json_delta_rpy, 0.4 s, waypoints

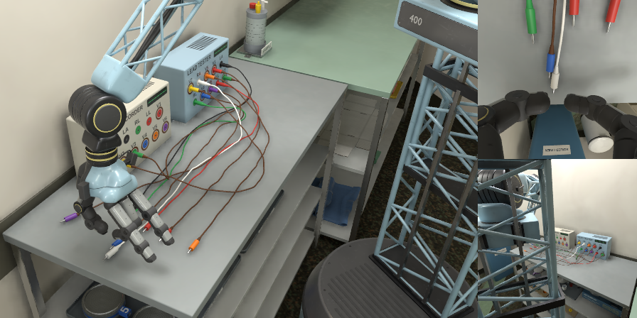R 893 -98 58, 6 11 -99, -55 83 6, 16, tips 0 -21 157, 30 125 157, 0 18 160, -30 123 158. Base. Camera 1052 678 790, -42 -70 -57, -87 49 4

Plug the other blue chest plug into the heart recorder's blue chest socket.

{"arm": {"position": {"x": 10.4, "y": 5.9, "z": -58.2}, "rotation": {"roll": 0.3, "pitch": -0.9, "yaw": 3.5}, "thumb": {"thumb_x": 0.0, "thumb_y": -0.1, "thumb_z": 0.1}, "index": {"index_x": 0.0, "index_y": 0.1, "index_z": -0.1}, "middle": {"middle_x": 0.0, "middle_y": -0.1, "middle_z": -0.1}, "ring": {"ring_x": 0.0, "ring_y": 2.1, "ring_z": -1.8}}, "base": {"forward": 0.1, "left": 0.0, "turn_left": 0.0}}
